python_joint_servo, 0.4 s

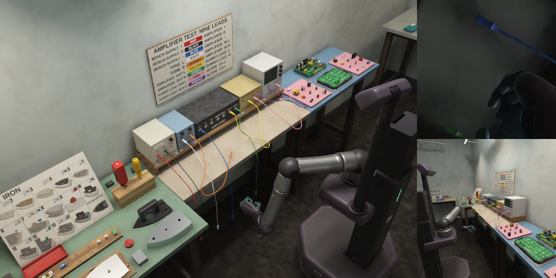R joints -62 81 10 79 -96 88 77, 429 335 499, 52 -82 -22, 84 54 0, 18, tips 17 24 107, 17 70 107, 6 43 74, -10 41 66, -21 39 59. Torso joints 416. Base. Camera -496 1310 2113, 60 -46 -65, -65 -76 -6
arm.servo_j([-1.081, 1.419, 0.177, 1.370, -1.679, 1.528, 1.341])
arm.gripper.move(0.018)
arm.move_thumb(0.017, 0.024, 0.107)
arm.move_index(0.017, 0.070, 0.107)
arm.move_middle(0.006, 0.043, 0.074)
arm.move_ring(-0.010, 0.041, 0.066)
arm.move_little(-0.021, 0.039, 0.059)
torso.move(0.416)
base.move(0.000, 0.000, 0.000)

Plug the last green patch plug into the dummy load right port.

arm.servo_j([-1.043, 1.381, 0.082, 1.659, -1.954, 1.419, 1.568])
arm.move_thumb(0.017, 0.023, 0.107)
arm.move_ring(-0.010, 0.041, 0.065)
torso.move(0.415)
